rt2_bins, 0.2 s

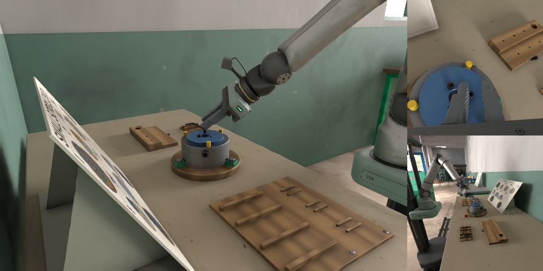R 535 -261 118, 54 -55 -64, -52 -82 26, 16. Camera 905 367 348, -47 -82 -35, -86 50 -2

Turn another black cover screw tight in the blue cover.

0 127 128 129 134 168 141 218
